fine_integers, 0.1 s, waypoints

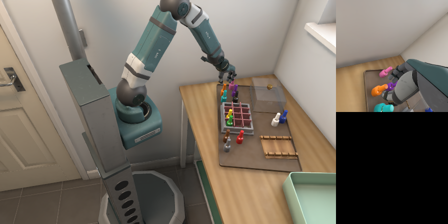R 597 44 102, 0 0 -100, 100 5 0, 34, tips 15 22 124, 21 71 125, 4 71 125. Base. Camera -179 -677 908, 36 61 -71, 85 -52 -2
59655,4351,10185,-21671,-22741,-67,3404,1507,2237,12400,2125,7142,12515,418,7141,12540,0,0,0

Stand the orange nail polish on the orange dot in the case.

59648,4490,9676,-21678,-22740,-62,2844,1507,2637,12400,2125,6742,12515,418,6641,12540,1,0,0
